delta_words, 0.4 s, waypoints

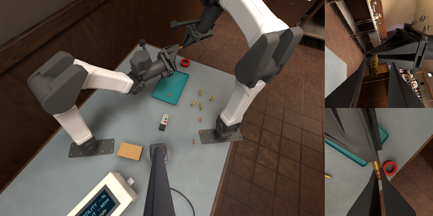R 94 393 518, -25 94 23, -46 -32 83, 6. L 56 390 498, 86 -3 51, 19 -91 -38, 36. Camera 626, 0 88 47, 100 0 0

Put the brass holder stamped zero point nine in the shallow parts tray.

R right 22 down 19 away 24 tipleft 1 close 5 L left 20 down 3 near 16 tipaway 0
